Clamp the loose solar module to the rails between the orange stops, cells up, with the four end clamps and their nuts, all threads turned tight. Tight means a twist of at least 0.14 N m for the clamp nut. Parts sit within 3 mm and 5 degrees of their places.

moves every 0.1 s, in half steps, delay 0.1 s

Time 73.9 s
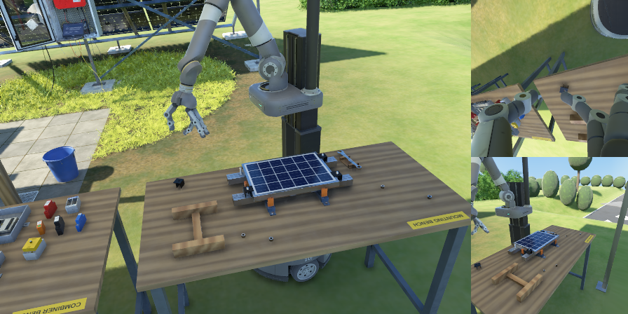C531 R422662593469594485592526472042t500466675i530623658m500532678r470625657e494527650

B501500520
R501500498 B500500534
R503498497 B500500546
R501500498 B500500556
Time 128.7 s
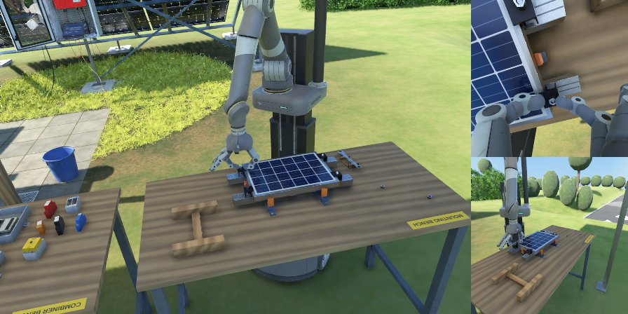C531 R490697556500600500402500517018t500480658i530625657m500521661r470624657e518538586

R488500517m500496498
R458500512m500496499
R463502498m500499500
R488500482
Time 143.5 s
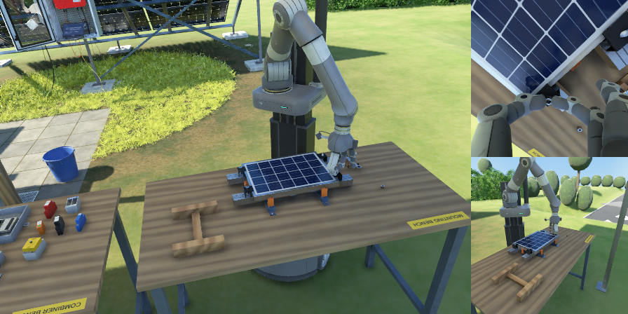C531 R587696535494600495577508564007t500482657i530595676m500513660r470595676e546546573

R501500498500610500500
R501502498500608500500
R501502496500608500500
R499500496500608500500
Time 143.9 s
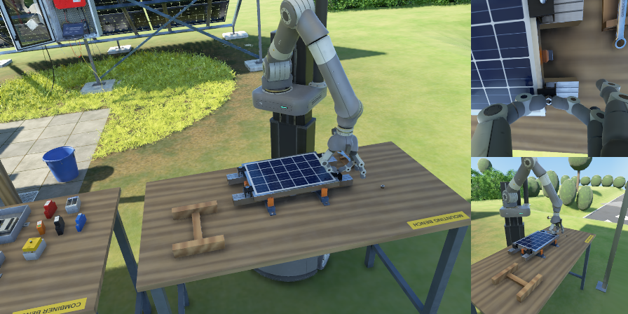C531 R587696535492600500600508496007t500482657i530595676m500513660r470595676e551546573

R499500496500608500500
R500502498500608500500
R499502496500608500500
R497500497500608498500
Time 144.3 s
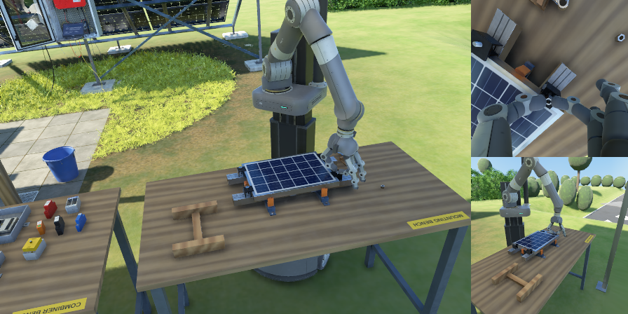C531 R587696534494600506564508423007t500482657i530595676m500513660r470595676e555546574

R498500499500608498500
R498502499500606500500
R498502499500590500500
R498500499500568500500
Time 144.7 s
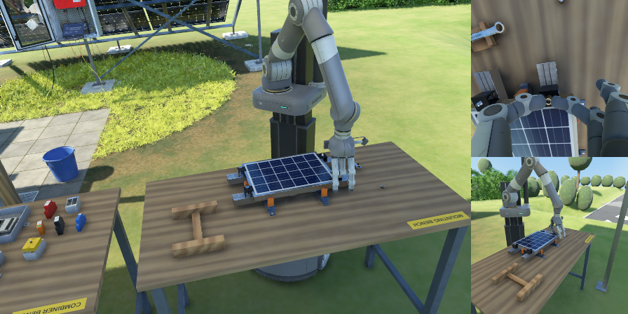C531 R587696534500600508489508401007t500482657i530595676m500513660r470595676e559545576

R498500499500538500500
hold
hold
R498502500498492500500t500503499m500495498r500499500
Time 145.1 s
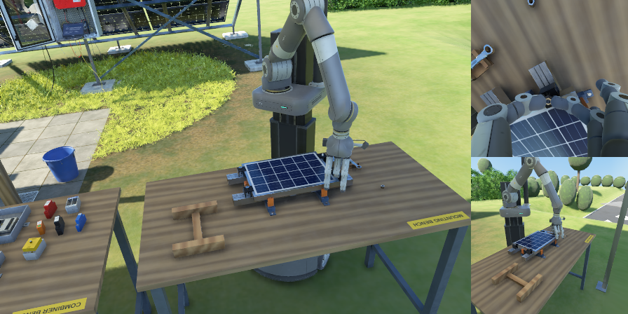C531 R587696534502600507464508407007t500482657i530595676m500513660r470595676e560545577

R500502500494484501500t500501499m500498499r500499500
R499500502490476502500t500499500m500501500r500501500
R499500504488464503500t500498500m500502500r500501500
R499502502492436502500t500497500m500503500
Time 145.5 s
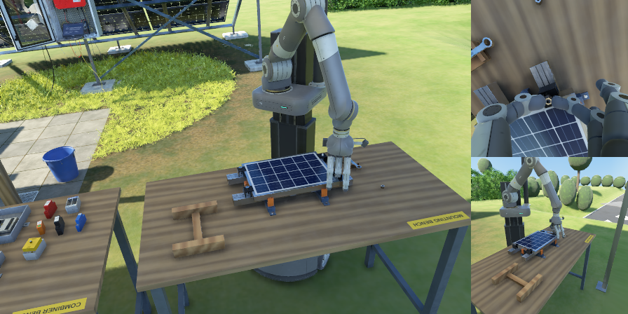C531 R587696534500600502477502403009t500481657i530595676m500514660r470595676e561544578

R499502502498406500500t500497500
R498502500500394500500m500502499
R500500500500394500500t500499500
R502500501500394500500t500501500
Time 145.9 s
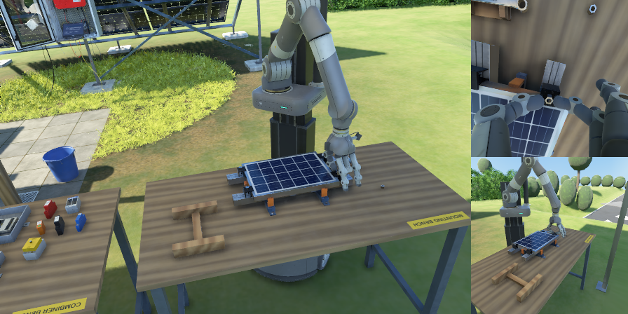C531 R586697534500600500545500411015t500478657i530595676m500517660r470596676e557544577

R500500500500394500500
R498500500500402500500i500514493m500501500r500514492
R499500502500416500500i500517491r500519489
R495500515500448500500i500517490r500519489
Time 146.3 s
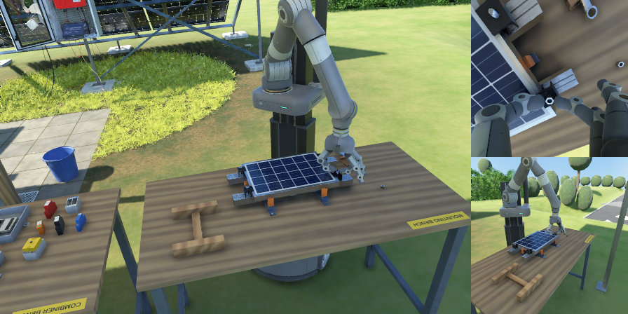C531 R586697534500600499595500468015t500479657i530601673m500518660r470601673e549545574

R491500525i500512492r500512492
R491500514
R492500494m500500501
R493500477
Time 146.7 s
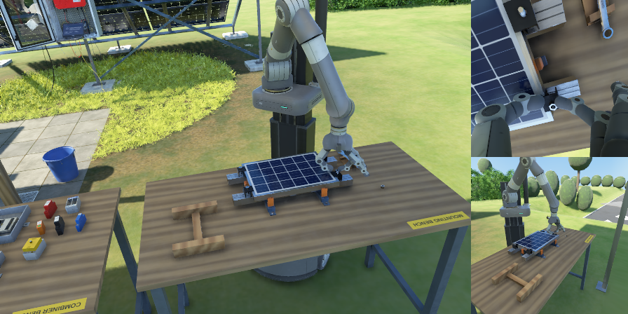C531 R585697537500600499598500483017t500479657i530616664m500520660r470617663e546544574

R489500470i500501499m500498500
R483500471
R484500477m500495498
R514500482m500494497
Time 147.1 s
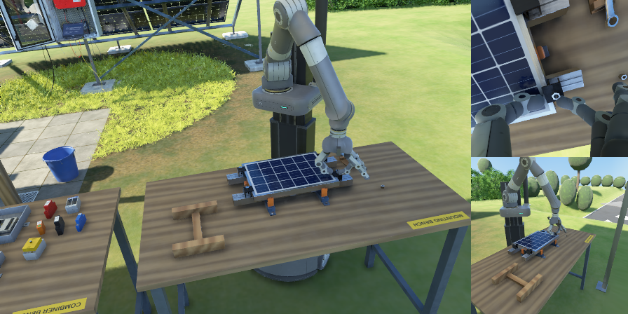C531 R583697532500600500598500483019t500479657i530617663m500521662r470617663e545546573

R544500488
R535500502i500504497m500500499r500504497
R509500521i500506496m500501501r500505496
R499498531i500506496m500502501r500505496
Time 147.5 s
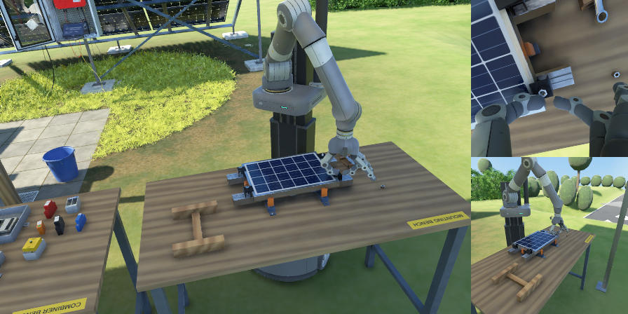C531 R589697530500600500598500482014t500479657i530619662m500517659r470619662e547548571

R505500540
R520500534t500501500
R520500524i500501499r500501499
R489500515t500503499
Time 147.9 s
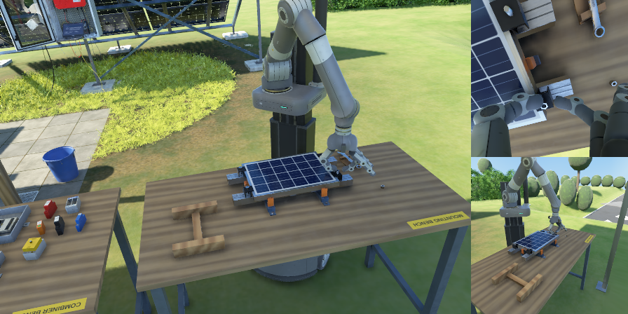C531 R590697537500600499598500482018t500477658i530622659m500518660r470622659e549545574

R457500510t500503499
R462500497t500501500r500501499
R485500481i500503497
R499500471r500501499
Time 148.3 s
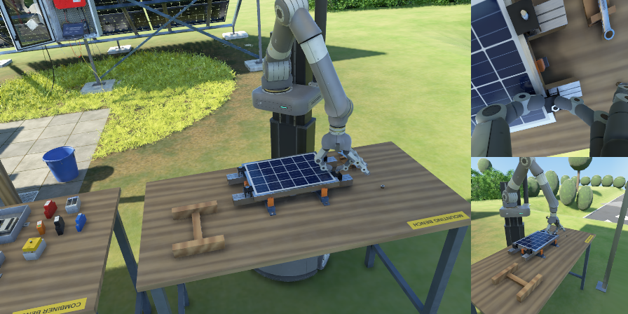C531 R584697538500600500598500482016t500480658i530622659m500519660r470623658e546544575

R495500462
R483500469m500497499
R483500479
R515500484m500495498
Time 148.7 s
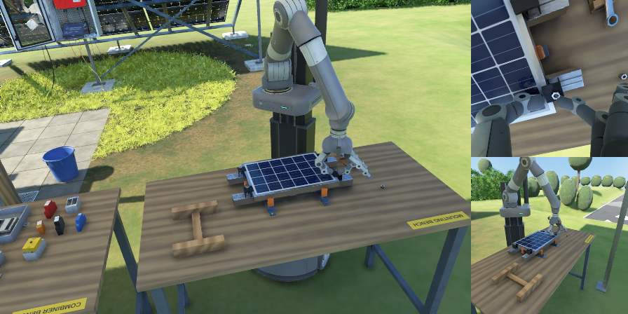C531 R583697531500600500598500482017t500479658i530622659m500520661r470624657e544546572

R544500488
R535500502m500499500
R509500521m500501501r500501500
R499498531
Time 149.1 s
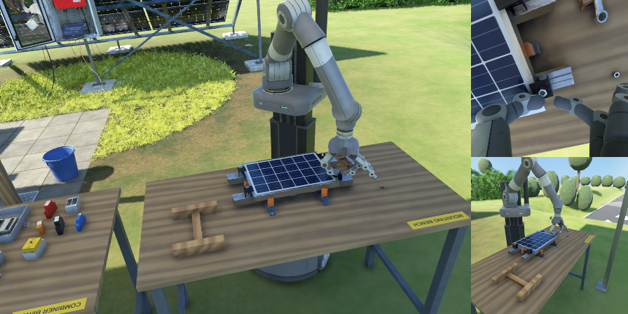C531 R589697531500600499598500482015t500479658i530622659m500518660r470624657e547547572

R505500540m500501500
R520500534t500501499
R520500524
R489500515t500503498
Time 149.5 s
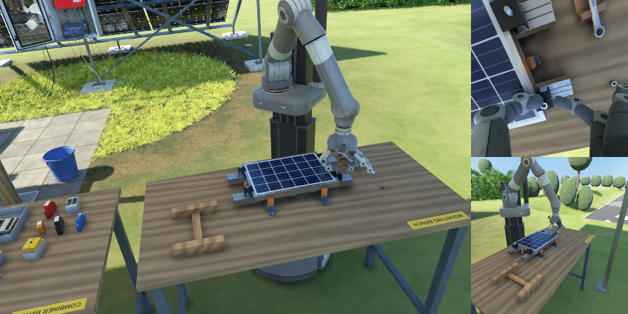C531 R590697537500600499598500482018t500477659i530622659m500518660r470625657e549545574

R457500510t500503498
R462500497t500502499
R486500483t500501500
R499500471t500500501i500504496
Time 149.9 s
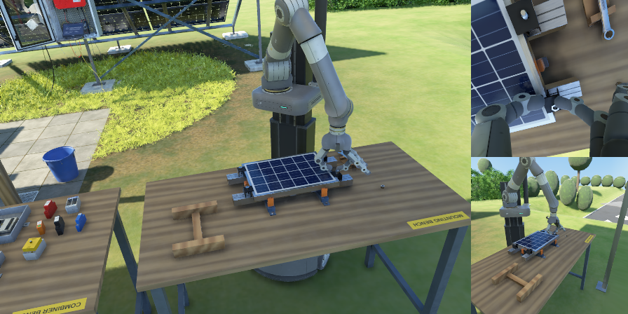C531 R584697538500600500598500482016t500480657i530622659m500519660r470625657e546544575

R493498463
R482500467
R482500477m500496499
R515500484
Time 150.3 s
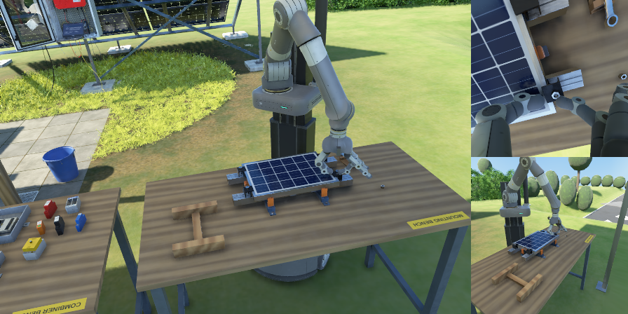C531 R583697532500600500598500482018t500479658i530622659m500521661r470625657e545546573

R544500488m500497499
R535500502m500499500
R511500520m500501500
R499500531m500501500
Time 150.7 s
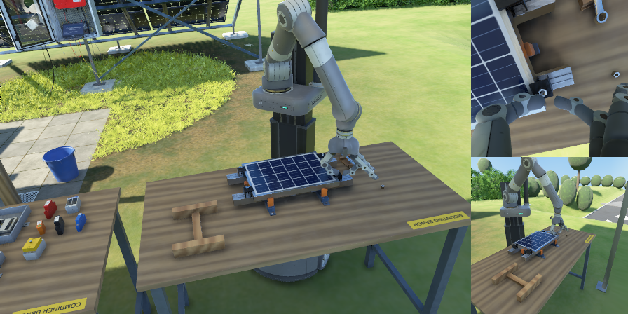C531 R589697530500600500598500482015t500479658i530622659m500518660r470625657e547548571

R502502536502500500500
R501500520t500501499
R490500500
R488500493t500502498
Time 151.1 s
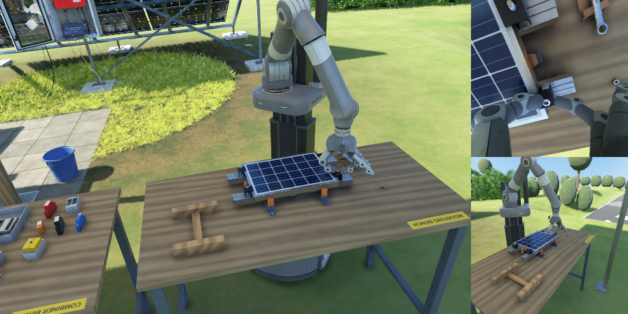C531 R588697535500600500598500482018t500478659i530622659m500519660r470625657e547546573

Rt500502499
R498498500t500501500
hold
hold
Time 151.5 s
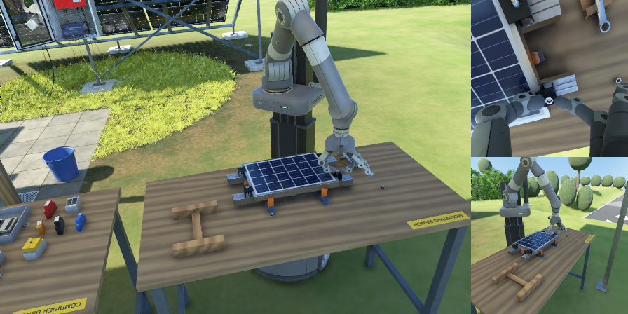C531 R587697534500600500598500482016t500479658i530622659m500519660r470625657e546546573

hold
R495502514
R489502525
R489500515
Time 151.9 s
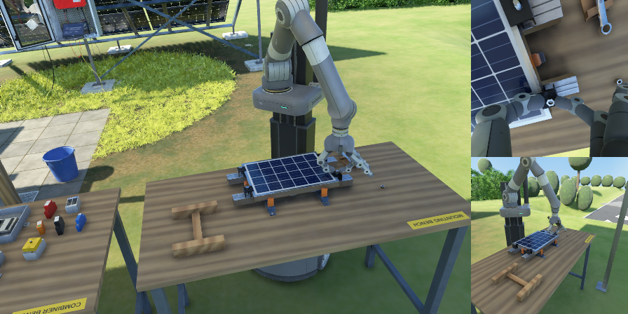C531 R586697536500600500598500482016t500479658i530622659m500519660r470625657e546546573

R492500494m500499500
R493500477
R490500467m500497499
R483500471
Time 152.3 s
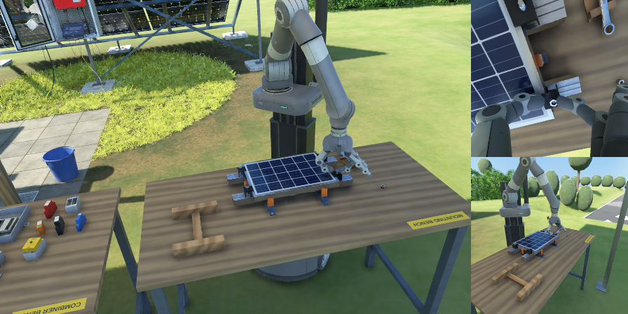C531 R585697535500600500598500482020t500479658i530622659m500523662r470625657e546545573

R483500479m500494498
R514500482m500494498
R544500488m500495498
R537500502m500500499
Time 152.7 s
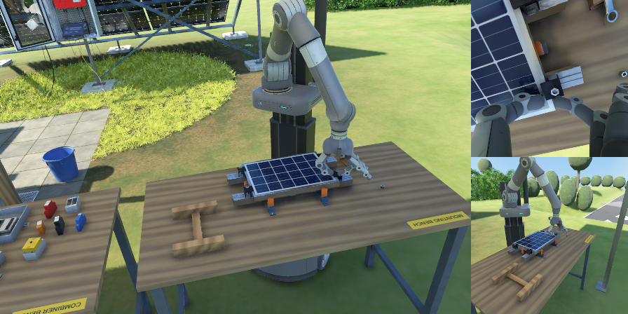C531 R587697530500600500598500482014t500479658i530622659m500517660r470625657e546548571

R511500520m500501500
R499498529m500502501
R505500540
R520500534t500501499
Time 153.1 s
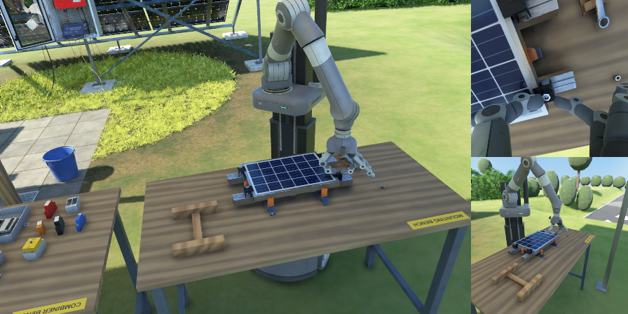C531 R588697535500600500598500482017t500478659i530622659m500518660r470625657e548546573

R520500526
R489500515t500503498
R457500510t500503498
R462500495t500501500
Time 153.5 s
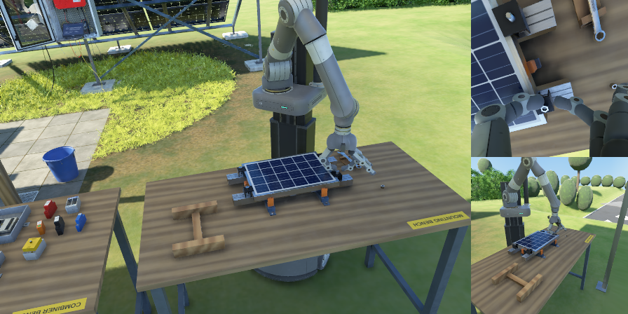C531 R588697539500600500598500482016t500479658i530622659m500518660r470625657e549545574

R485498481
R499500471
R493500463
R482500467
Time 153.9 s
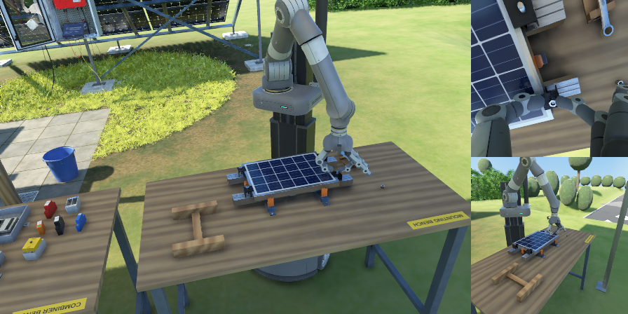C531 R585697534500600500598500483019t500479658i530622659m500521661r470625657e545546573

R482500477
R513500485m500496498
R544500488m500497498
R537500502m500499500
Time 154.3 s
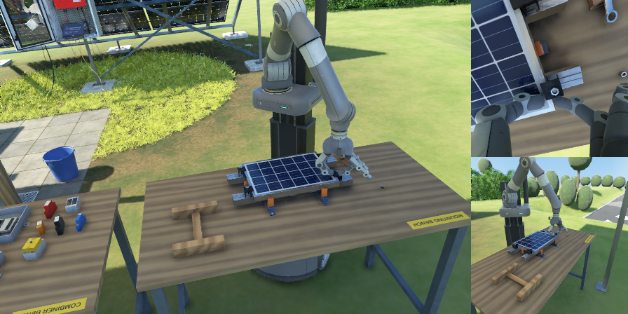C531 R587697530500600500598500482016t500479658i530622659m500518660r470625657e546548571

R511500520
R499498529m500501501
R505500540
R521500536
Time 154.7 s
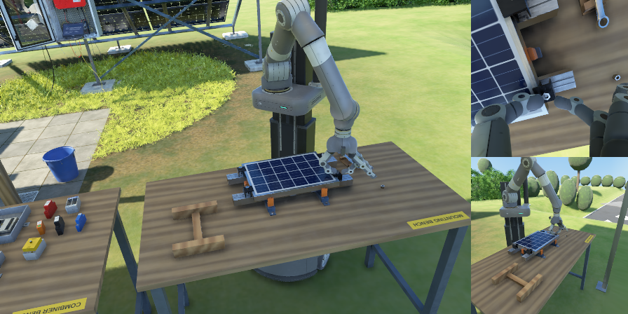C531 R588697535500600500598500482017t500478659i530622659m500518660r470625657e548546573

R520500526t500502499
R487502515t500504498
R455502509
R462498495
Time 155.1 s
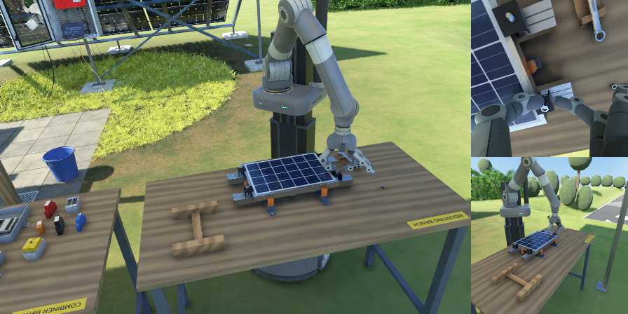C531 R588697539500600500598500482016t500479658i530622659m500519660r470625657e549545574

R488498482t500500501
R499500471t500499500
R493500463
R483500469m500497499
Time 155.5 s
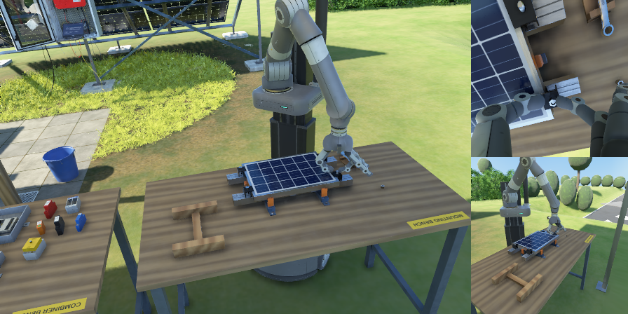C531 R585697534500600500598500482019t500479658i530622659m500521661r470625657e545546573

R483502479m500496498
R513500485m500495498
R544500488
R537500502m500499500
